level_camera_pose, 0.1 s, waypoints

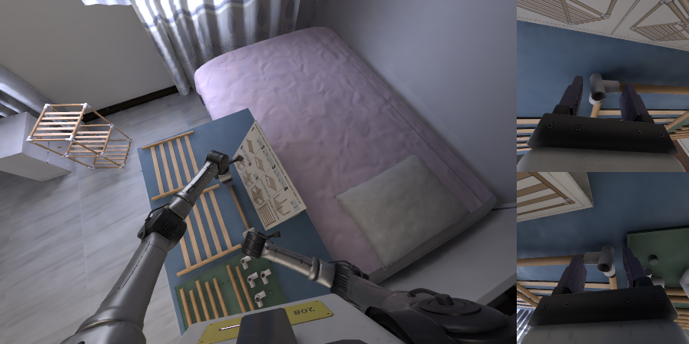R -27 832 2, -6 99 12, 42 13 -90, 60. L -161 832 288, 6 99 -13, 43 -14 -89, 60. Base. Camera 875, 0 93 36, 100 0 0
R493708251494599512542513410060 L460708322506599487543486411060 B500500500

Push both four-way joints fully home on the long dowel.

R493709251487596526541529413060 L460709321512596473542471414060
